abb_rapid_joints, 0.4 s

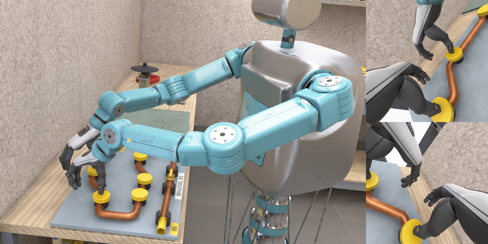R joints 67 9 -57 56 34 -61 29, 661 -76 63, -2 0 -100, 98 20 -2, 63, tips 14 8 124, 24 85 126, 6 85 125. L joints 75 12 -75 56 60 -51 11, 641 42 63, -2 1 -100, -84 55 2, 63, tips 14 -8 124, 23 -86 125, 7 -85 125. Torso joints 316. Base. Camera 642 941 634, -26 -89 -37, -96 25 8
T_ROB_R: MoveAbsJ [66.8,8.8,-56.8,56.1,33.9,-61.4,29.0], vmax, fine, tool0;
T_ROB_R: g_MoveTo 62.6;
T_ROB_R: Set_thumb [13.9,7.6,124.2];
T_ROB_R: Set_index [24.3,85.0,125.6];
T_ROB_R: Set_middle [6.1,85.3,125.5];
T_ROB_L: MoveAbsJ [74.7,11.7,-74.6,55.5,60.1,-51.0,10.8], vmax, fine, tool0;
T_ROB_L: g_MoveTo 62.6;
T_ROB_L: Set_thumb [13.9,-7.9,124.4];
T_ROB_L: Set_index [23.5,-85.6,125.4];
T_ROB_L: Set_middle [6.6,-85.5,125.3];
Set_torso [316.2];
Set_base [0.0,0.0,0.0];

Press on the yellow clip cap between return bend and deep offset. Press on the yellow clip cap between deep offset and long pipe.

T_ROB_R: MoveAbsJ [65.6,18.5,-55.9,74.8,35.1,-70.3,33.2], vmax, fine, tool0;
T_ROB_R: g_MoveTo 60.9;
T_ROB_R: Set_thumb [16.1,8.8,124.8];
T_ROB_R: Set_index [24.2,85.2,125.6];
T_ROB_R: Set_middle [6.0,85.2,125.4];
T_ROB_L: MoveAbsJ [76.4,16.9,-76.6,74.2,55.4,-57.0,24.1], vmax, fine, tool0;
T_ROB_L: g_MoveTo 61.1;
T_ROB_L: Set_thumb [15.1,-9.2,124.9];
T_ROB_L: Set_index [23.4,-85.6,125.5];
T_ROB_L: Set_middle [6.1,-85.6,125.3];
Set_base [0.2,0.0,0.0];
